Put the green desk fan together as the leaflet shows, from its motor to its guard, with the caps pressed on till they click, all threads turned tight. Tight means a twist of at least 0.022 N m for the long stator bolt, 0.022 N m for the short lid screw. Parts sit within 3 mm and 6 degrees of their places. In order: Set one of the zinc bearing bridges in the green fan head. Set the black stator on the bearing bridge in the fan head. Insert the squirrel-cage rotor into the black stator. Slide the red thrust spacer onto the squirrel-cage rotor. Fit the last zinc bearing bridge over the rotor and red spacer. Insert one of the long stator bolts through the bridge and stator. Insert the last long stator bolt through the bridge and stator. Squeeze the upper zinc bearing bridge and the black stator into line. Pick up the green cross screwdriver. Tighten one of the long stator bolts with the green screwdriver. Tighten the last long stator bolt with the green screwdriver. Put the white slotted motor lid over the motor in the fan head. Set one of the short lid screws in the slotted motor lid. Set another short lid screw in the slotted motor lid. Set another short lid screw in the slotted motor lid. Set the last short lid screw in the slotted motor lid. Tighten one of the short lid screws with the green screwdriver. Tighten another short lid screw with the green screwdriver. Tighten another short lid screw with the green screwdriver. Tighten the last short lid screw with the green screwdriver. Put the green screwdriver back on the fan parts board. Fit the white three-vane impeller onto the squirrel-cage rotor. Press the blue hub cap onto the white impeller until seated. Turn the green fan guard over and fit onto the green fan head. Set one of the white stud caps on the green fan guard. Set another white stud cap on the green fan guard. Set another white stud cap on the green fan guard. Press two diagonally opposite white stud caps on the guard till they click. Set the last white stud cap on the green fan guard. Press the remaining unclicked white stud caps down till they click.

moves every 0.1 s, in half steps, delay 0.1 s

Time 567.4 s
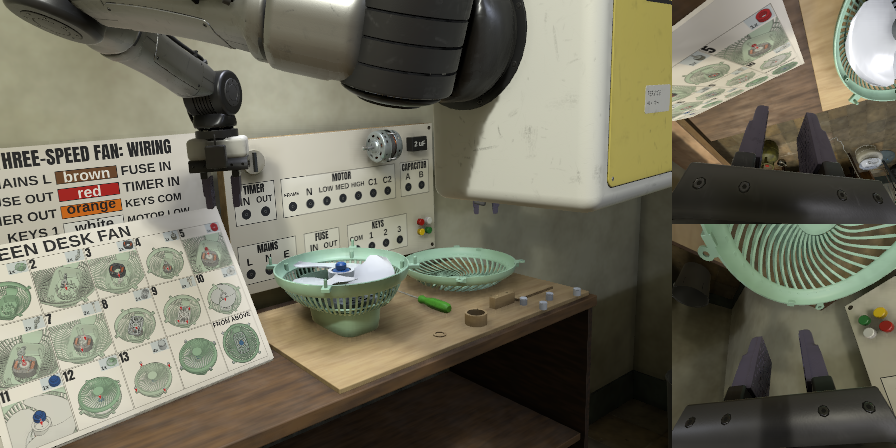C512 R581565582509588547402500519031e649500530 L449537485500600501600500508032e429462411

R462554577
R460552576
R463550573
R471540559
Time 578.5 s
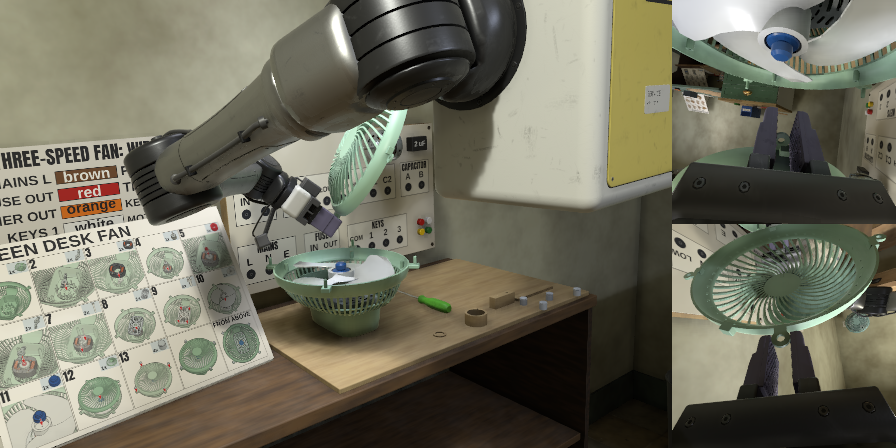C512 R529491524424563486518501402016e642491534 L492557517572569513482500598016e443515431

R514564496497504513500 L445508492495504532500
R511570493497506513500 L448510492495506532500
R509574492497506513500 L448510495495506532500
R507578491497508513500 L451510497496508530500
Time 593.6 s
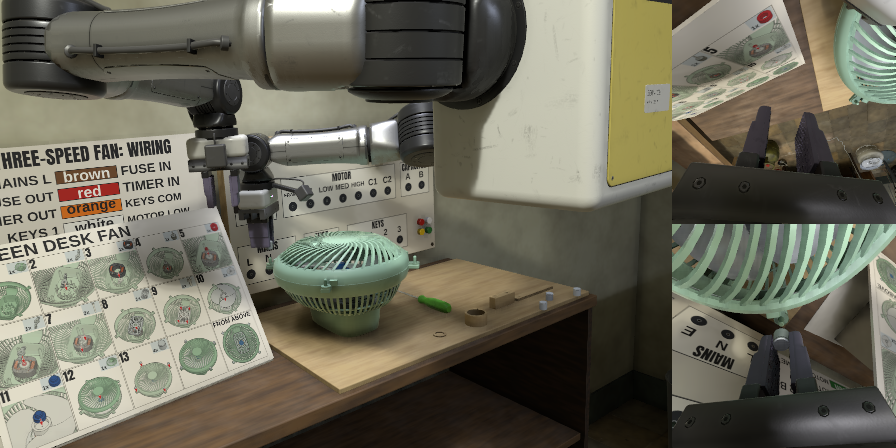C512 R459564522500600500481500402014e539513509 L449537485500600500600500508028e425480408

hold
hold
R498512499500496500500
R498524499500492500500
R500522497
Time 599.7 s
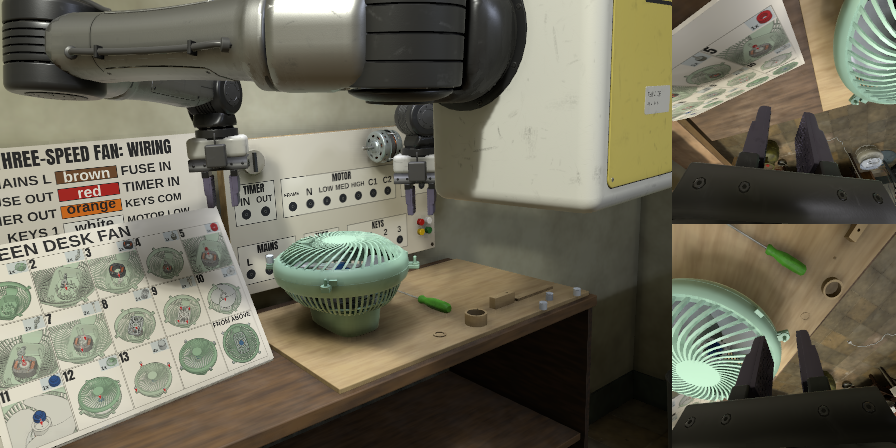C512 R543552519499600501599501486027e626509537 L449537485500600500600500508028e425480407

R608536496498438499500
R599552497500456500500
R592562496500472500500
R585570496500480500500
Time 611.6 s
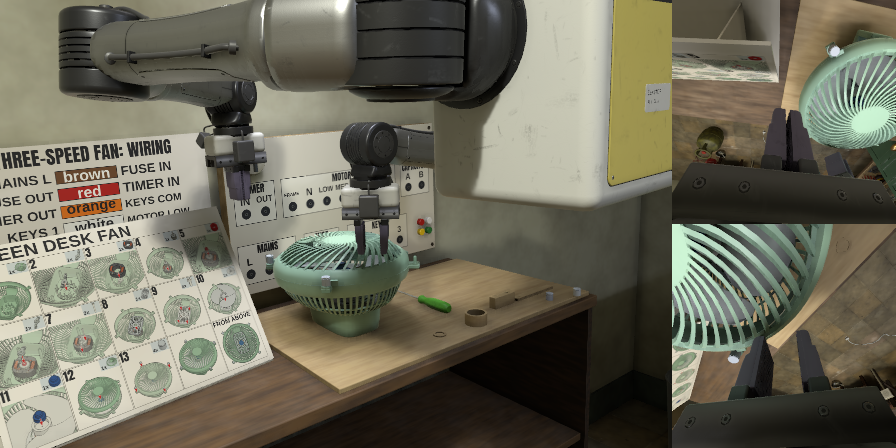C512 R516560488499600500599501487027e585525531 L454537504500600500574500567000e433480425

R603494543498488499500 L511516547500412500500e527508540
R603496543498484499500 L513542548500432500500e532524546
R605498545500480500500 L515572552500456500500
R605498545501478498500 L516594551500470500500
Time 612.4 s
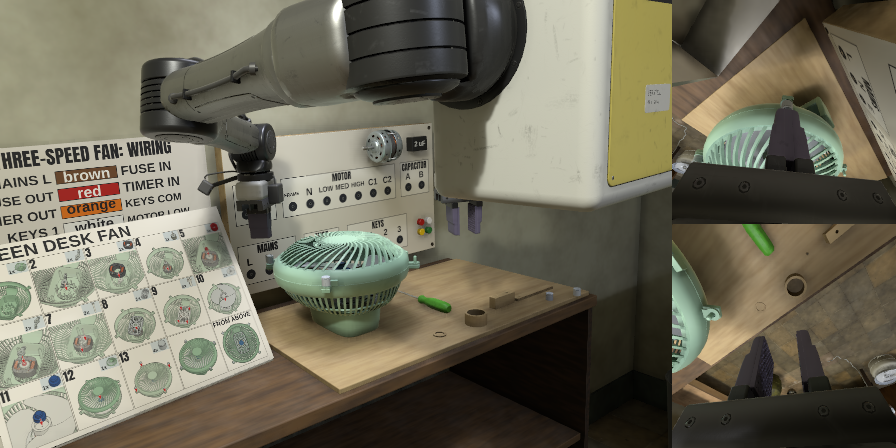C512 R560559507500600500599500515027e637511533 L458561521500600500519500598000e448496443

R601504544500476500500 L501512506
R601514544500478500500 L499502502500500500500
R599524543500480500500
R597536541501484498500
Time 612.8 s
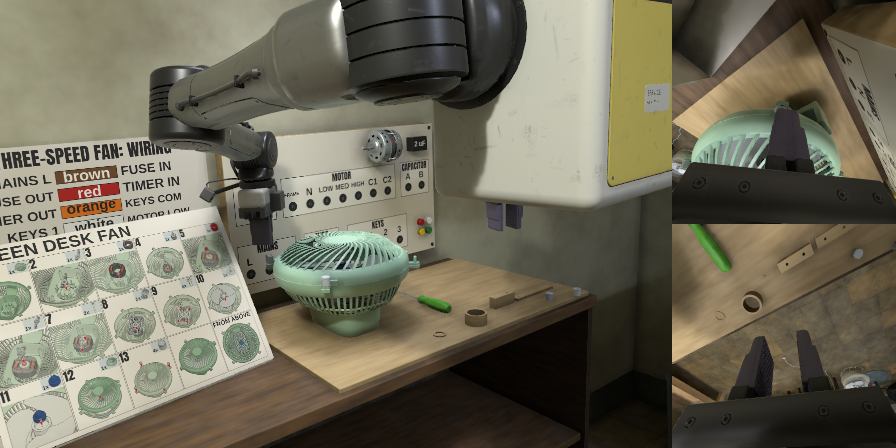C512 R581562516499600500595501531027e661499522 L459563522500600500519500598000e449497443

R593548540501490498500
R587558538500494500500
R584564536500496500500
R582566535500496500500
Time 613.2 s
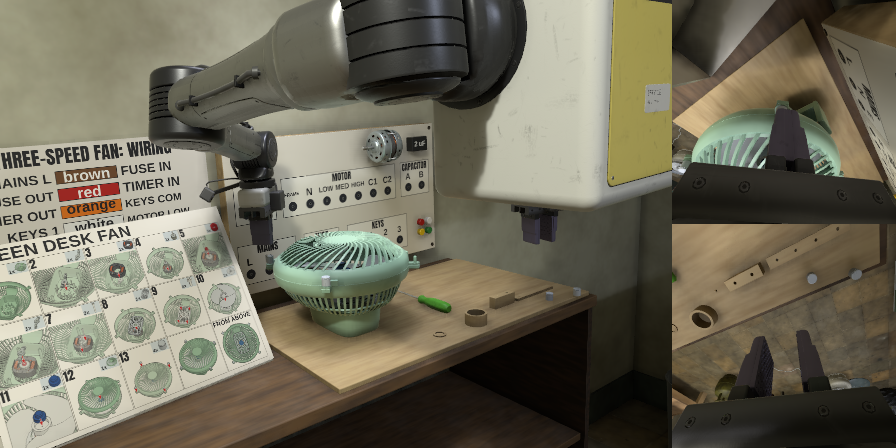C512 R600573524500600500593500536027e672492513 L459563522500600500519500598000e449497443

R581568533500494500500
R581568533500494500500
R578564534500494500500
R563550527
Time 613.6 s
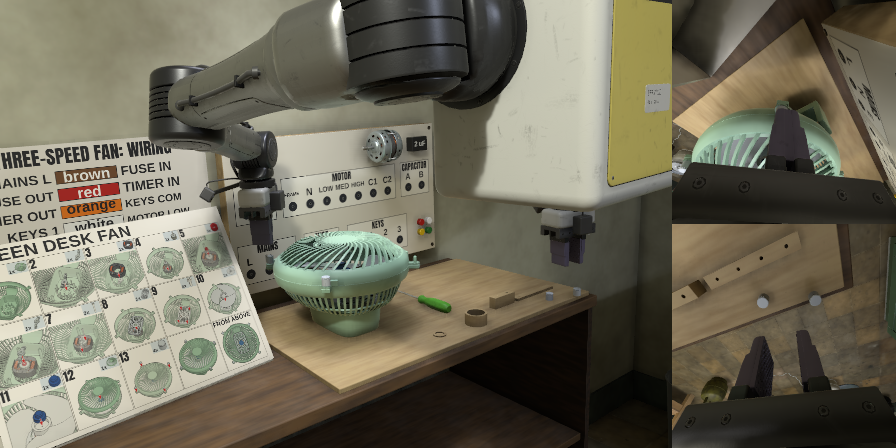C512 R617588531500600499592500540027e676489510 L459563522500600500519500598000e449497443

R542534518503498500500
R521518509
R508506503
hold
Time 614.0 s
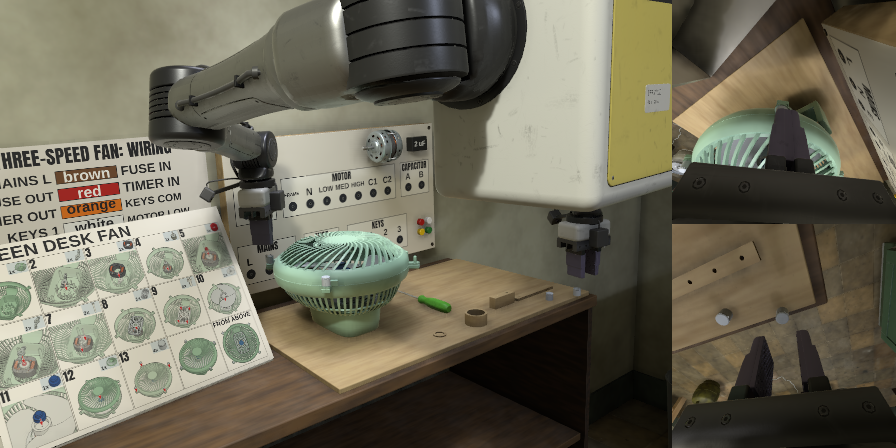C512 R622592534500600501591500541027e676489510 L459563522500600500519500598000e449497443

R500500500
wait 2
R499522502
R497544500
R497552500
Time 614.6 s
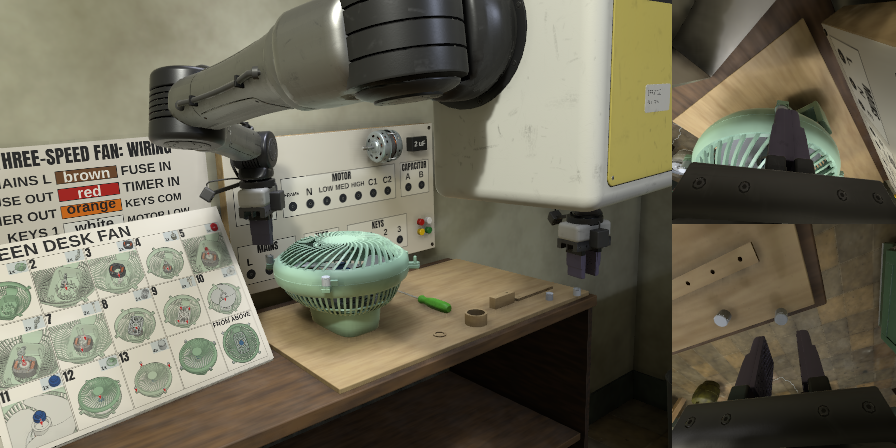C512 R623595534500600500591500541027e675492511 L459563522500600500519500598000e449497443

R498544499
R500526500
R500510500
hold
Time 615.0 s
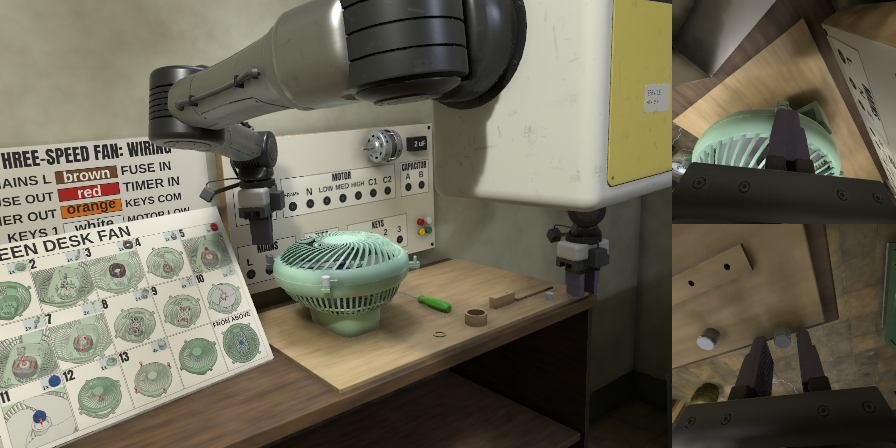C512 R622603534500600500591500541027e672496513 L459563522500600500519500598000e449497443

R500500500500500500494
hold
hold
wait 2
R500500500500500500494
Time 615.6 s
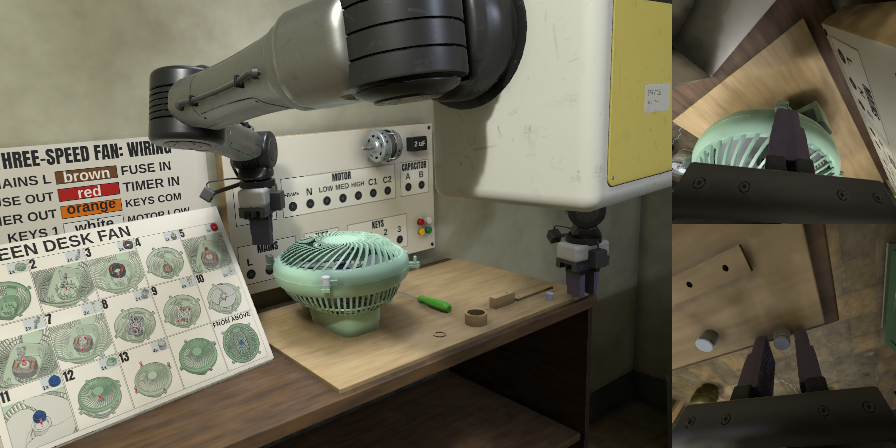C512 R622603534500600500591500541021e672496513 L459563522500600500519500598000e449497443

hold
R500500500500500500495
hold
R500500500500500500495
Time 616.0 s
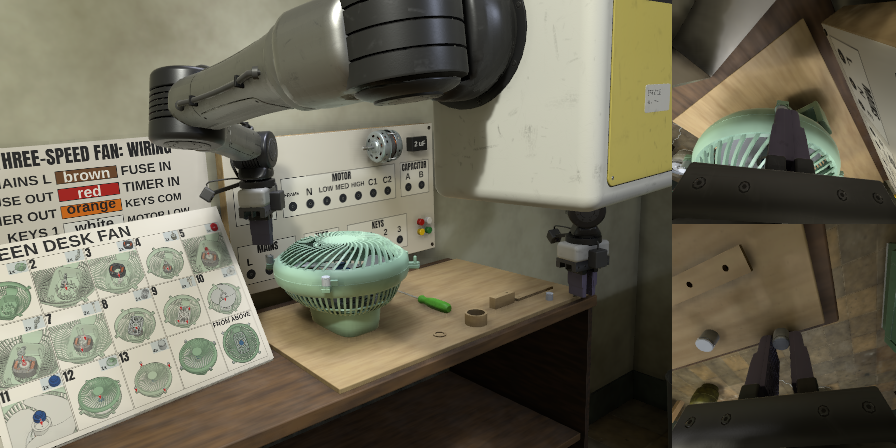C512 R622603534500600500591500541014e672496513 L459563522500600500519500598000e449497443

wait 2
R477480494500492500500
R452462487500484500500
R425454479500476500500
R408456471499472502500
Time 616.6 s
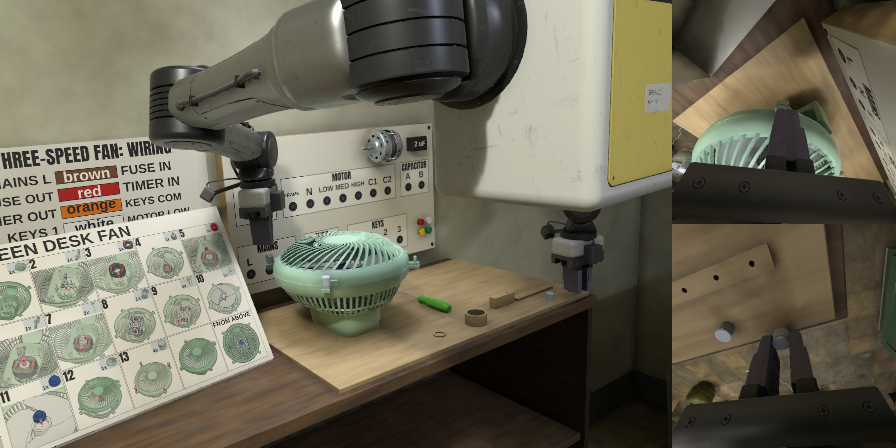C512 R616598532500600501588500548014e672496514 L459563522500600500519500598000e449497443

R397458469500468500500
R397458469498468499500e457528535
R397458469498468499500
R398456471500468500500
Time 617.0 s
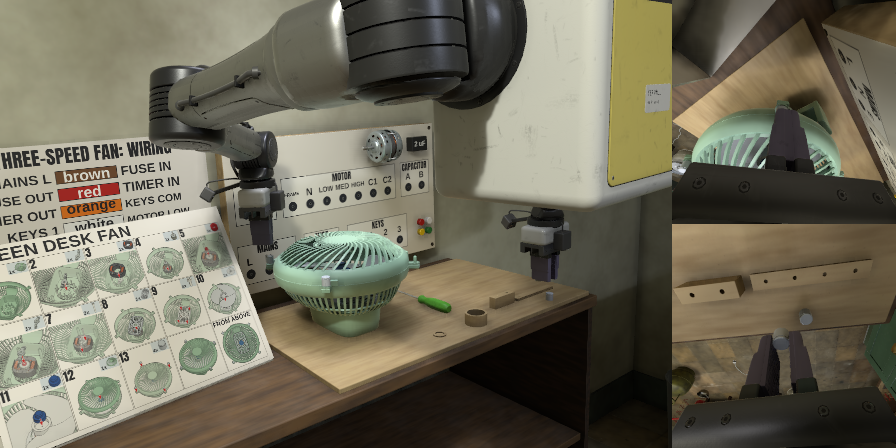C512 R595589525500600500575500566014e663502520 L459563522500600500519500598000e449497443

R400458469500468500500
R400458469500468500500
R397458469499468502500
R397458469499468502500
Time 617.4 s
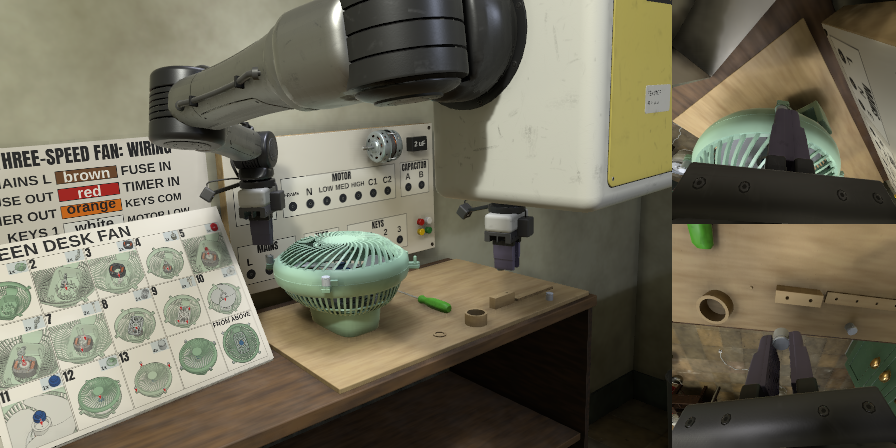C512 R574580519500600500557500582014e649509528 L459563522500600500519500598000e449497443

R397458469500468500500
R397458469500468500500
R397458469500468500500
R403460471500470500500
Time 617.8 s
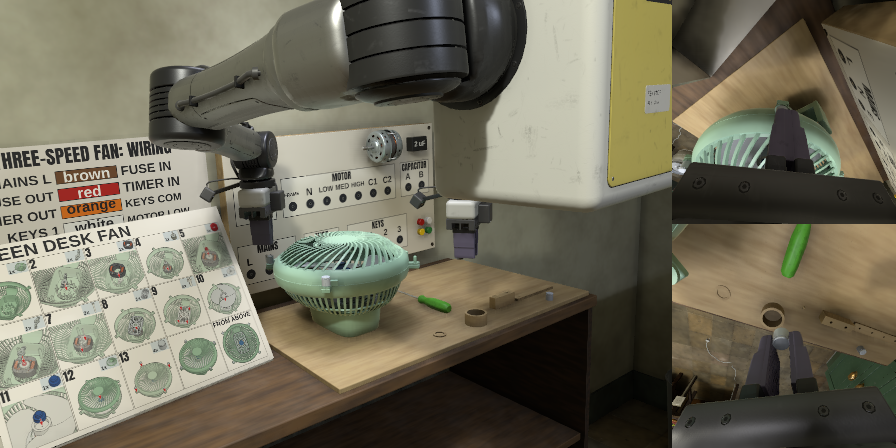C512 R552571513500600500536500593014e627514535 L459563522500600500519500598000e449497443

R419466477500474500500
R440474483500480500500
R465486490
R484494495499496502500
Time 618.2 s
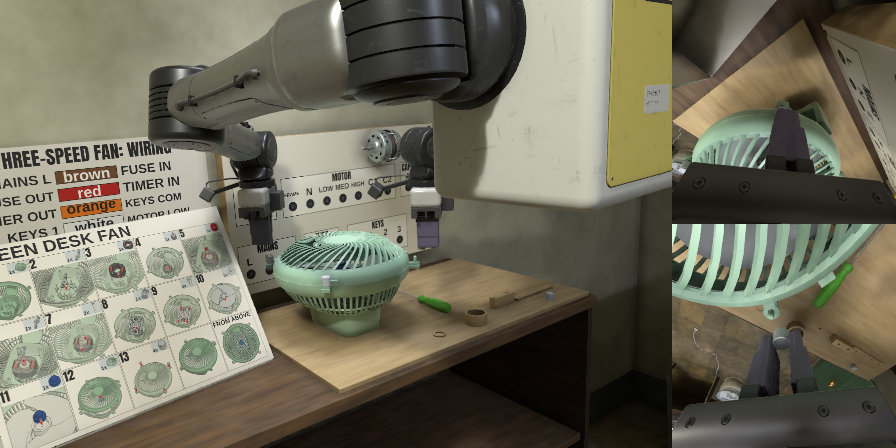C512 R536564508500600500520500598014e612515537 L458563522500600500519500598000e449497443

R494498498499498502500
hold
hold
hold
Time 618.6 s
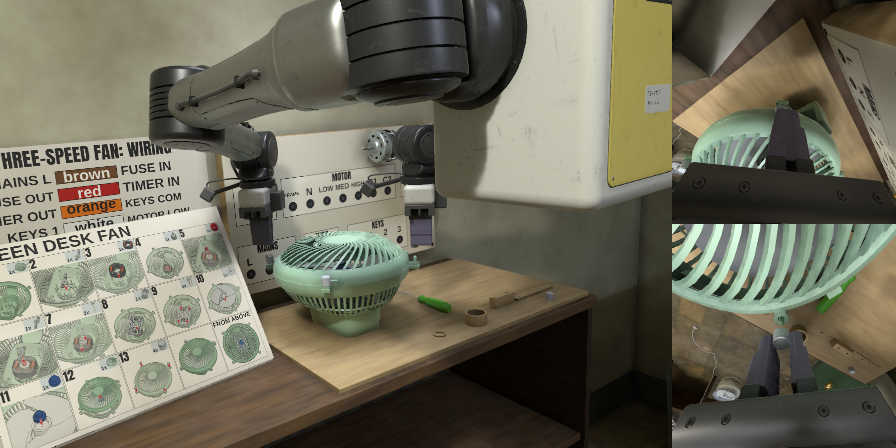C512 R535564508500600500519500598014e611515537 L459563522500600500519500598000e449497443

R502514501500494500500
R502524501500490500500
R501522498500492500500
hold
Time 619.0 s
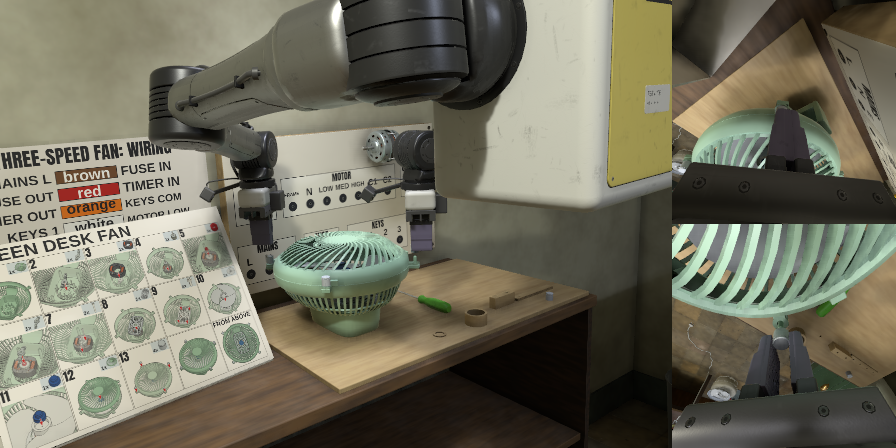C512 R535567508500600500514500599014e611516537 L459563522500600500519500598000e449497443

R500502500
hold
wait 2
R498500499500502500500
R498500499500504500500
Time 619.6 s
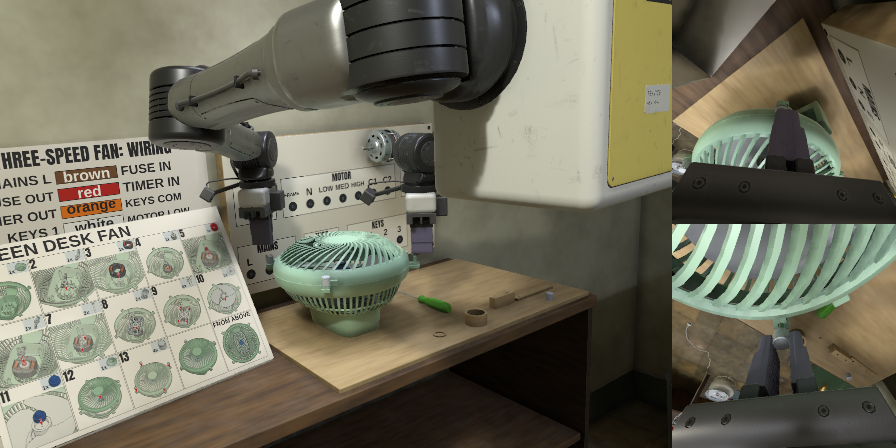C512 R535568508500600500514500599014e611516537 L459563522500600500519500598000e449497443

R498500499500504500500
hold
hold
R500508500
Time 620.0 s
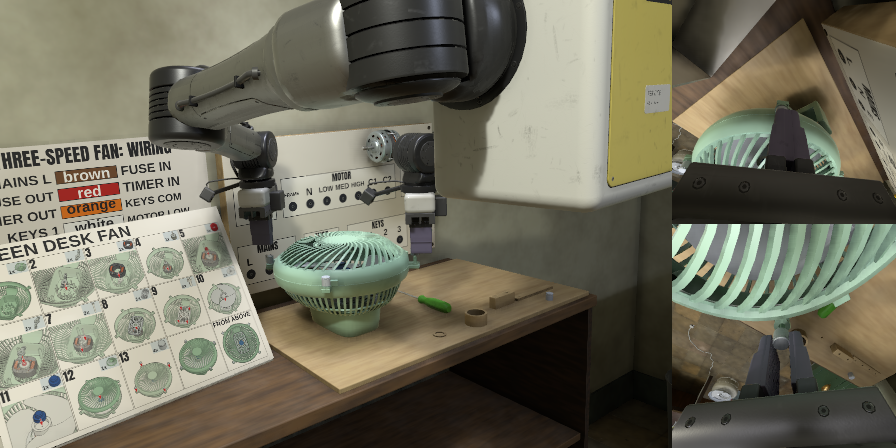C512 R535568507500600500516500599014e611517537 L459563522500600500519500598000e449497443

R500512500
R500510500
hold
hold
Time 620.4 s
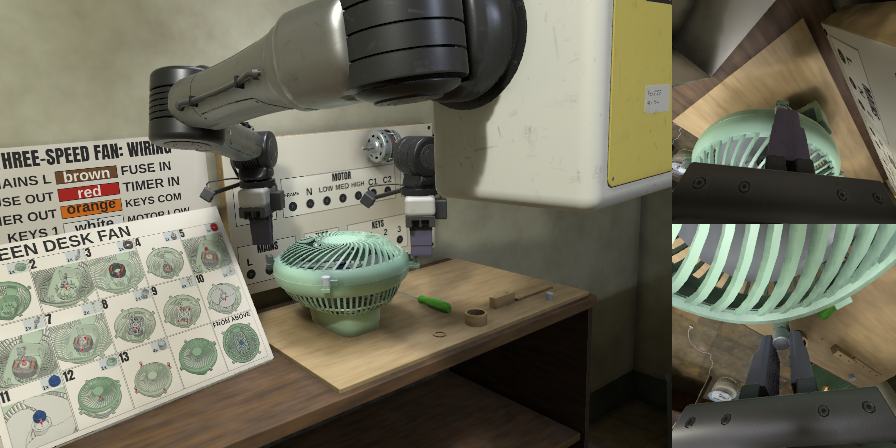C512 R535569507500600500516500599014e611517536 L459563522500600500519500598000e449497443

hold
R500506500
R500510500
R500510500
R500504500500500500510
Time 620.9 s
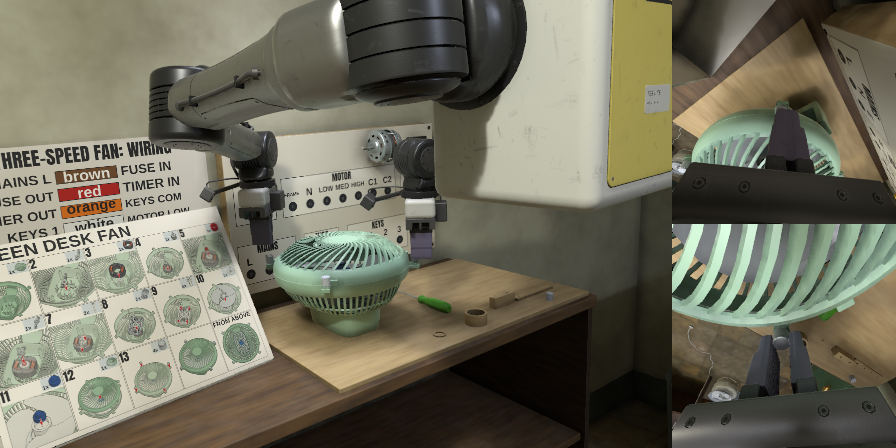C512 R535571507500600500516500599014e611518536 L459563522500600500519500598000e449497443

R500500500500500500507
hold
hold
hold
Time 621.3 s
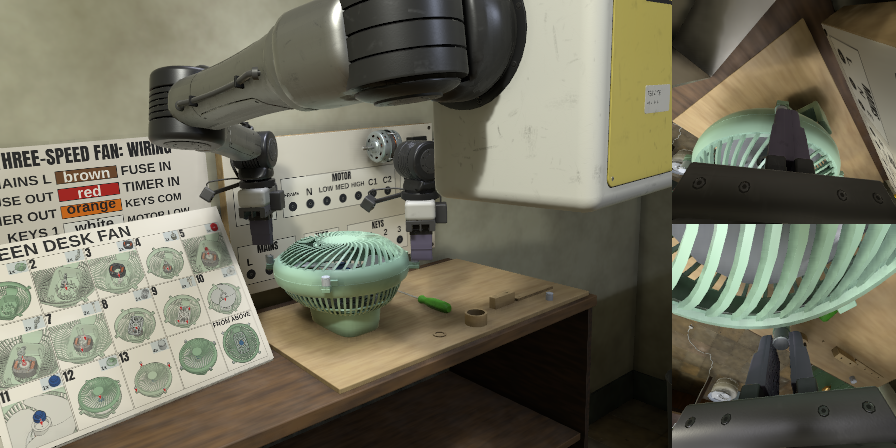C512 R535571507500600500516500599021e611518536 L459563522500600500519500598000e449497443

hold
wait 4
R500498500
R500488500
R500476500500500500494
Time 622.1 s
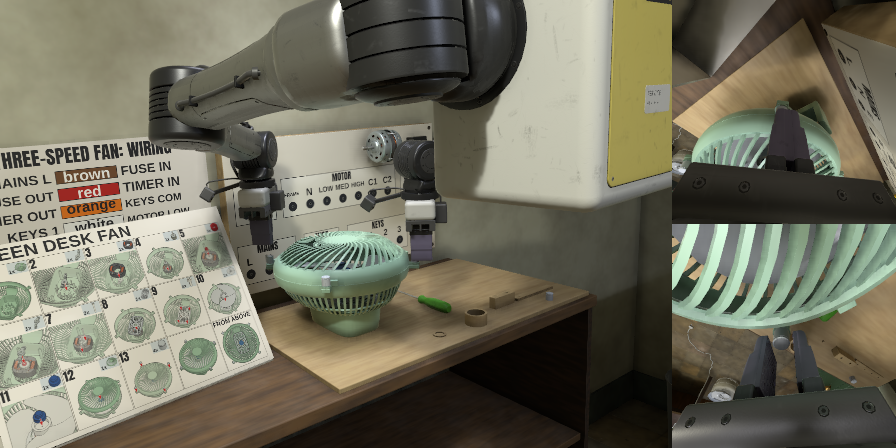C512 R535571507500600500516500599021e611518536 L459563522500600500519500598000e449497443

R500466500
R500464500
R500472500500500500494
R500486500500500500495e496486505
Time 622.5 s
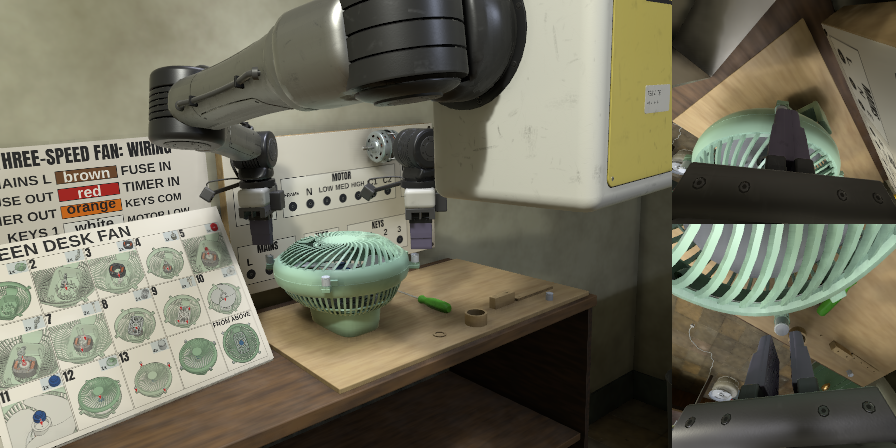C512 R535564507499600500516500599012e611515537 L459563522500600500519500598000e449497443

R498498499500500500496 Le500492500
R500500500500500500497
R500500500500500500497
hold
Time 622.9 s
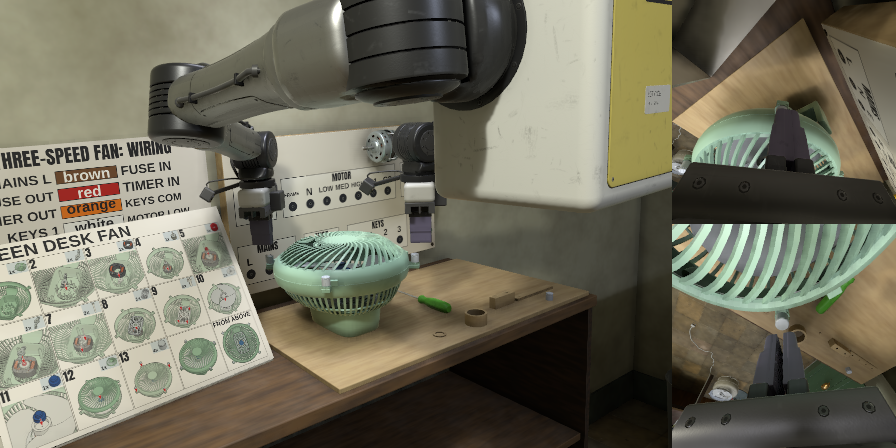C512 R535563507499600500516500599000e611513538 L458563522500600500519500598000e449496444

R500502500 L500502500
R498512499 L501512498
R498522499 L501522498
R500526497 L501526498
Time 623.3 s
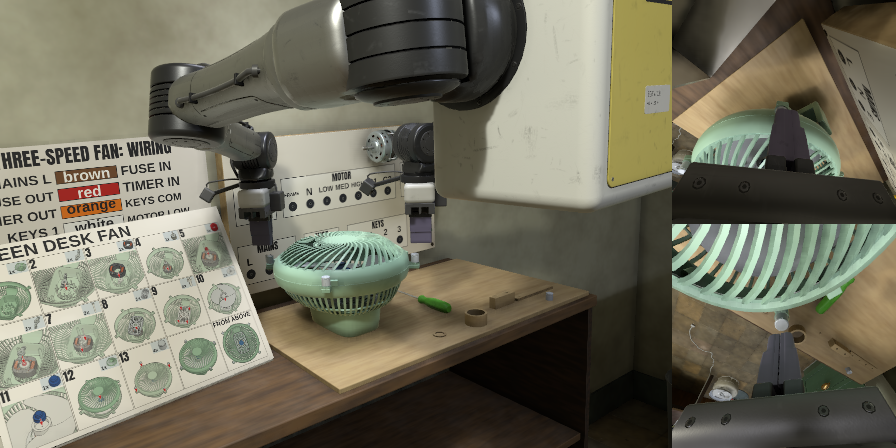C512 R535564507499600500516500599000e611515537 L459564522500600500519500598000e449497444

R500524500 L500522500
R500518500 L500518500
R500514500 L500514500
R500512500 L500512500
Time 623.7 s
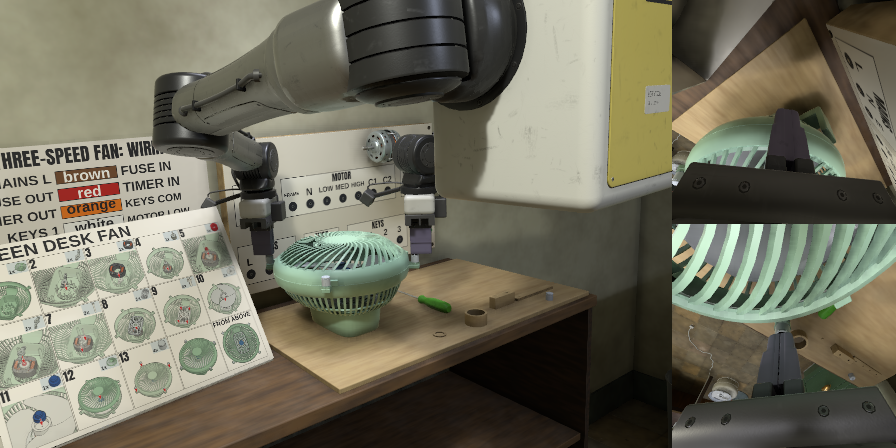C512 R535569507499600500516500599000e611516537 L459569522500600500519500598000e450500444

R500516500 L500518500
R500524500 L501524498
R500528500 L500530497
R500530500 L500530497
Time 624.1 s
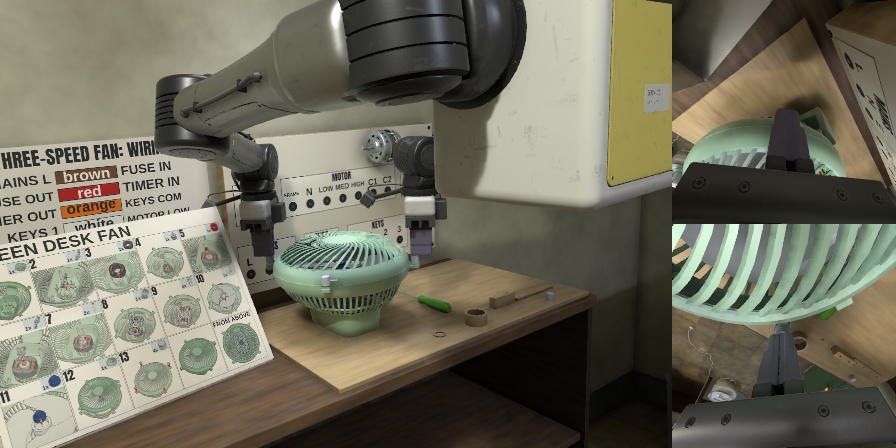C512 R535569507499600500516500599000e611516537 L459569522501600500519500598000e451500444

R500528500
R500520500 L500520497
R502510501 L501510496
R502494501 L500496497
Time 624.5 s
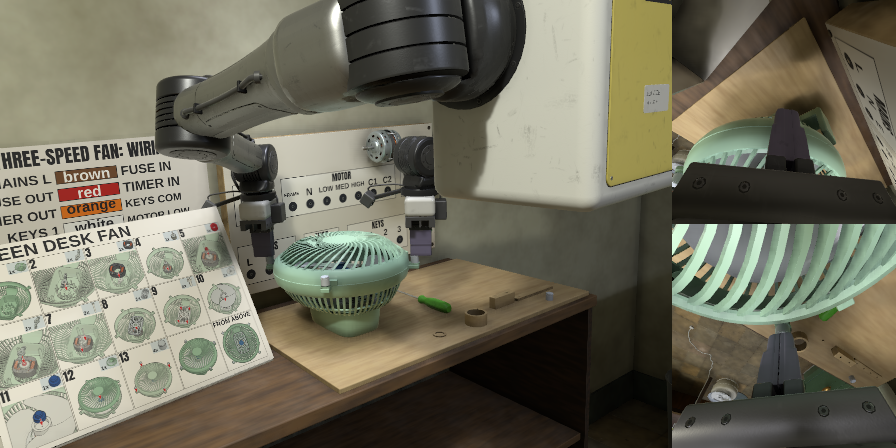C512 R535569507499600500516500599000e611517537 L459569522501600500519500598000e450500444

R502480501 L500480497
R500470500 L500470497
R499470502 L499468502
R500480500 L499480502
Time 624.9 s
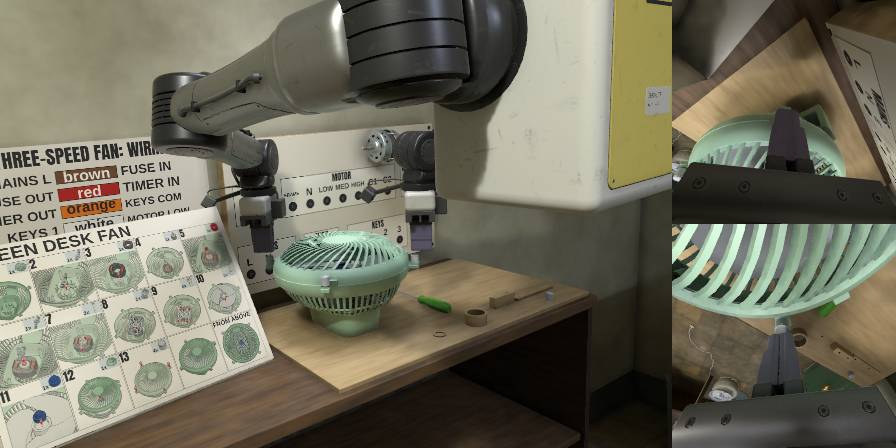C512 R535565507499600500516500599000e611514538 L459565522500600500519500598000e449498443

R501490498 L500490500
R500496500 Le500490503
L500498500
hold
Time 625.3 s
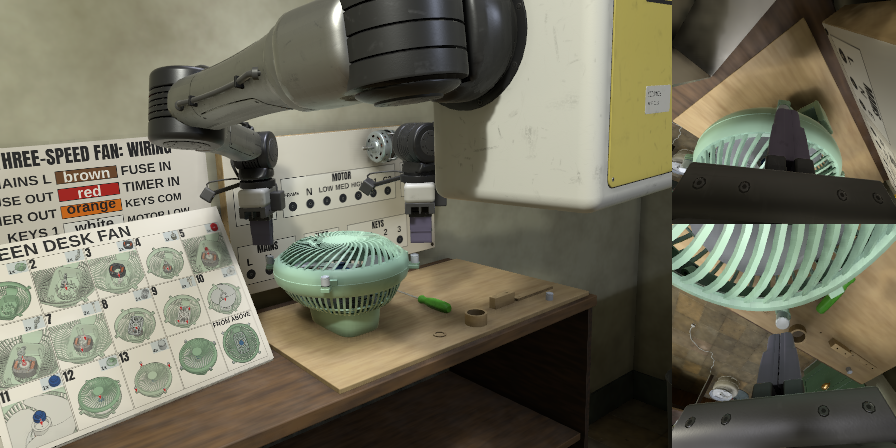C512 R535563507499600500516500599000e611513538 L459563522500600500519500598000e449496443

hold
hold
hold
R518508506500536500500 L511496483500534500500
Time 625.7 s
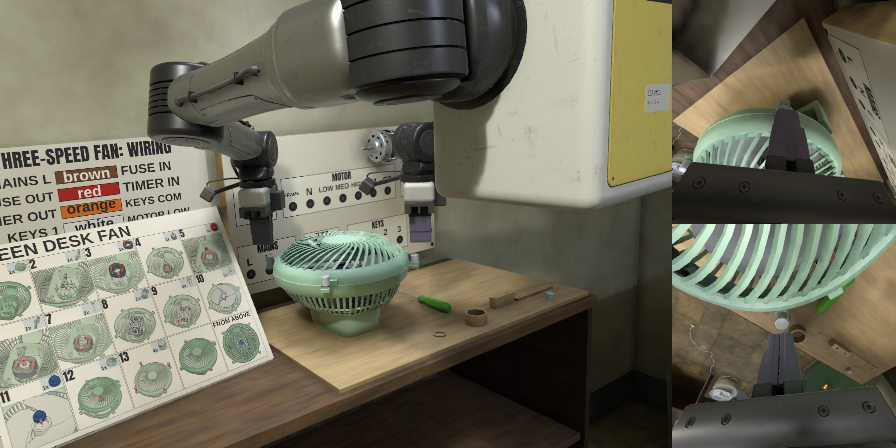C512 R535563507499600500516500599000e611514538 L459563522500600500519500598000e449496443

R536516513500574500507 L522492466500570500500
R547520514498592499500 L529490457500588500500
R544518515498592499500 L528492458500590500500e472484470
R544518519500592500500 L527490460500588500500e476482476
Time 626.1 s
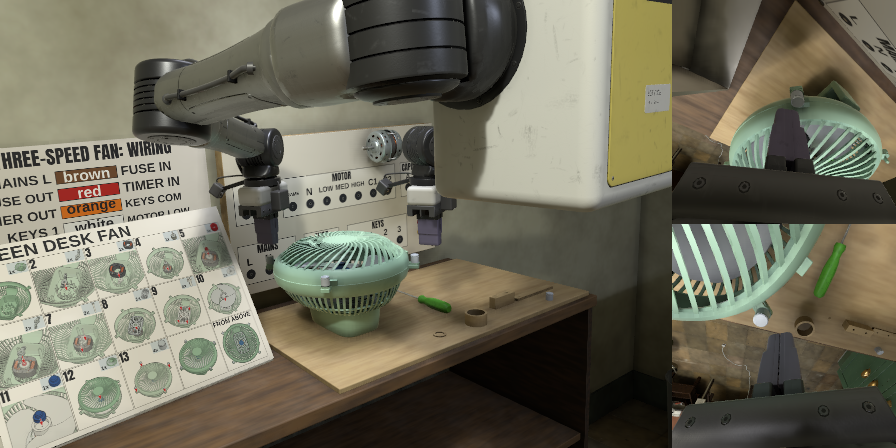C512 R542566510500600499562500578004e620516536 L463561515500600500563500578000e443494438

R544518519501592498504 L527492460498588499500e479486475
R544518515500592500500 L524494466498586499500e483492479
R544518515500592500503 L518496474500586500500e488496486
R543520516500592500500 L512500482500586500500e492494491
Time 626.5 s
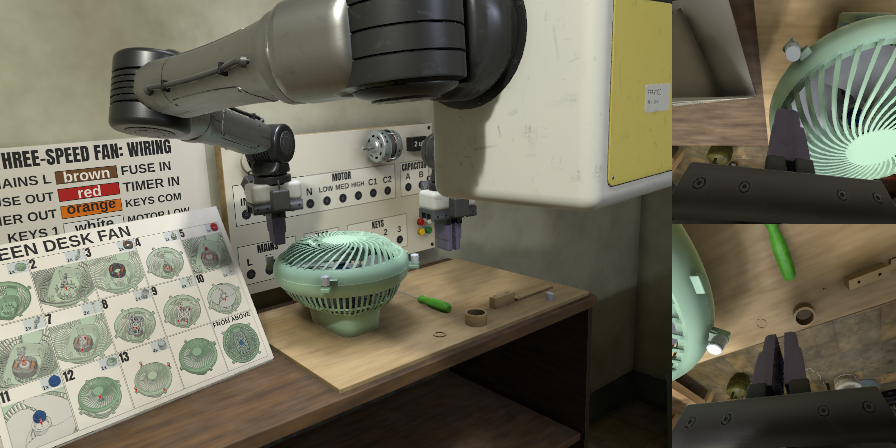C512 R551569513500600500597500523008e632517532 L468559508500600500597500526000e440491434

R545518518501592498500 L512500482500588500500
R543518516500592500500 L512498482500590500500
R543518516500592500504 L512498482500590500500
R543518516500592500500 L512500482499588502500
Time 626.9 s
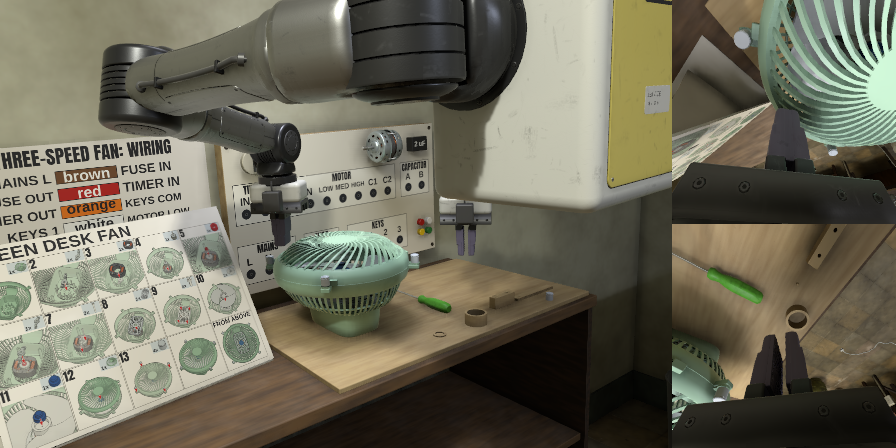C512 R560573517500600500591500458011e642517529 L471559504500600501593500463000e438491432

R545518518500594500500 L512500482499588502500e495492493
R545518518500592500500 L512500482500590500500e497490498
R545518518500592500504 L511500483498590499500
R543518516500592500500 L512500482498590499500
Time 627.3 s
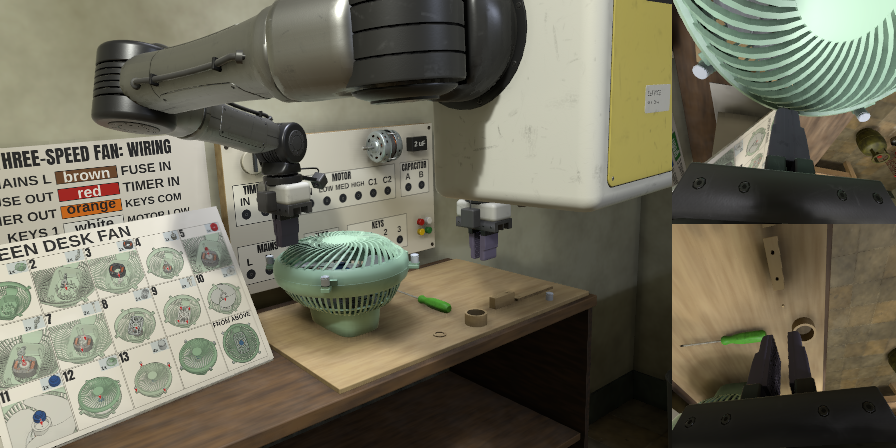C512 R569577521500600500545500411015e651515525 L474559500500600500551500414000e437490430

R543518516500592500500 L515500481500590500500
R543518516500592500500 L512502482500588500500e495492493
R543518516500592500503 L512502482500588500500
R543518516500592500500 L512500482500590500500
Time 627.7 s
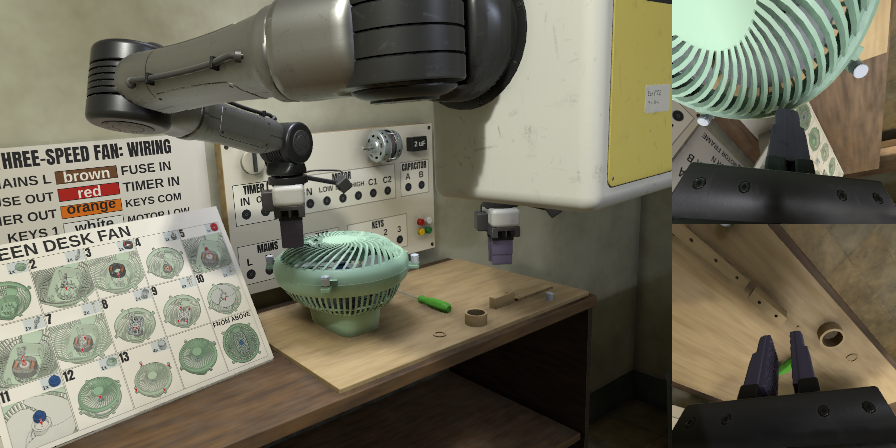C512 R578581524500600500480500402019e658513521 L476559496500600500490500401000e436489429

R545518518500592500500 L512500482500590500500
R546518516500592500500 L512502482500588500500e497494495
R543518516500592500503 L512502482500588500500e497494495
R543518516500592500500 L518502474500590500500e497496495
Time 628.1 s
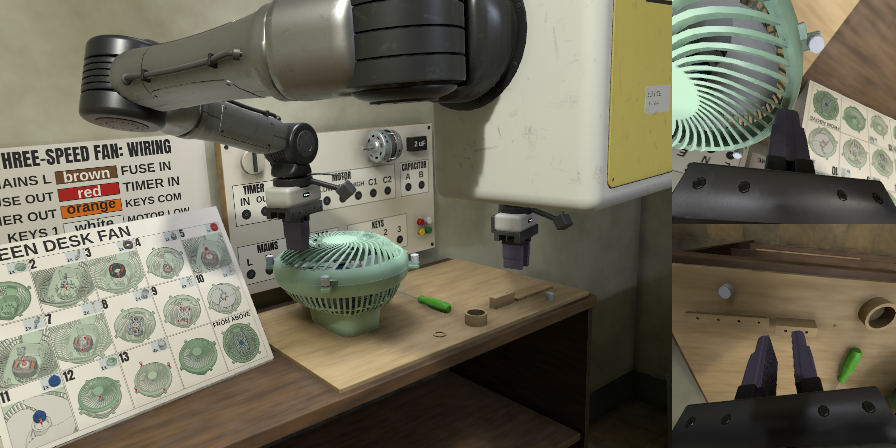C512 R588584527500600500423500436022e664508518 L479559492500600500432500427000e435488428

R543518516500592500500 L524506463500590500500e493496489
R544516515500592500500 L533510452500590500500e493498489
R543518516500592500504 L538514446498586499500e493500489
R543518516500592500500 L534514450498572499500e497498495
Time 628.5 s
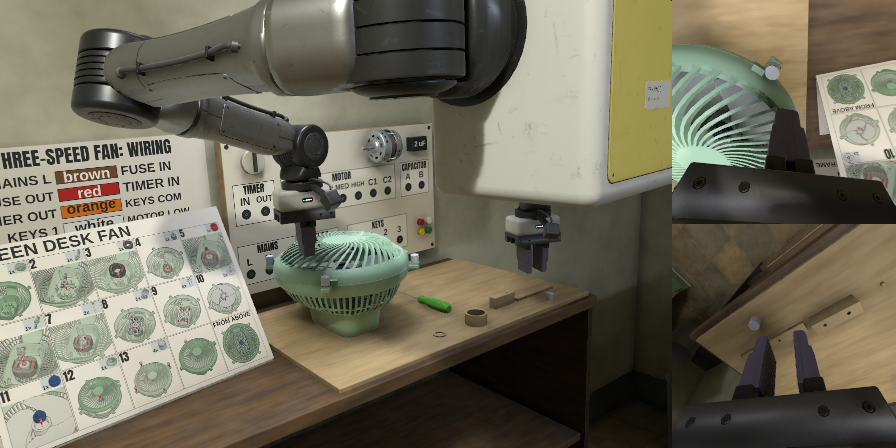C512 R597588531500600500400500497025e668504515 L484561484500600500401500483000e433488425

R543516516500590500500 L525510461500556500500e497500495
R537516514500578500500 L515506478500532500500e497504495
R530510511500562500500 L507502488500514500500e500498500
R518508506500540500500 L501502498500504500500e500498500
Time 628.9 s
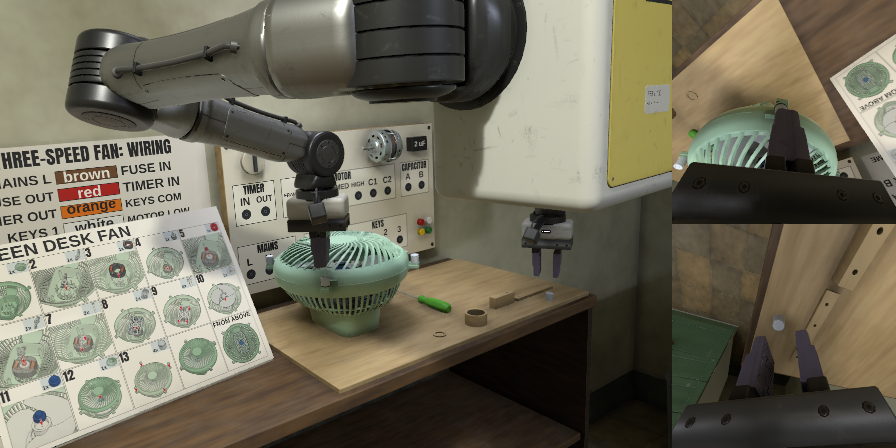C512 R605592534500600500416500554026e671500514 L489563477500600500402500518000e433487425

R508504503500520500500 L500502500
hold
hold
hold
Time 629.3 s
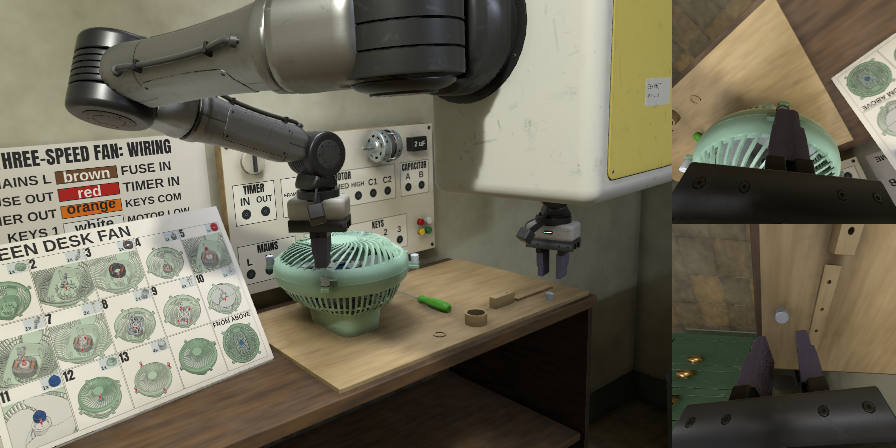C512 R607592535500600500424500566026e671500513 L489563477500600500402500519000e433488425

R500500500
R500504500
R500524500
R498544499
